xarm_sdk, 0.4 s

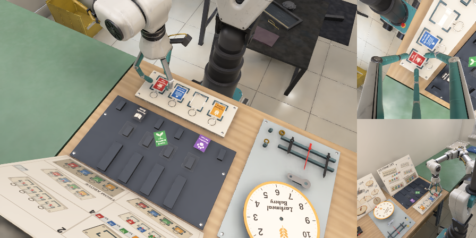R 330 -112 37, -12 0 -99, 99 6 -12, 52, tips 0 -32 200, 29 17 200, -28 16 200. Camera 739 167 644, -45 -23 -87, -51 86 4
arm.set_servo_cartesian([330.2, -112.2, 36.7, -173.2, -0.6, 93.6])
arm.set_gripper_position(254)
arm.move_thumb(0.0, -32.4, 199.8)
arm.move_index(29.1, 16.6, 199.9)
arm.move_middle(-27.6, 15.8, 199.7)

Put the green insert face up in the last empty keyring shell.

arm.set_servo_cartesian([390.8, -73.4, 59.4, -180.8, -6.4, 74.9])
arm.set_gripper_position(253)
arm.move_thumb(0.0, -32.5, 199.8)
arm.move_index(27.7, 16.4, 199.9)
arm.move_middle(-27.3, 15.7, 199.6)
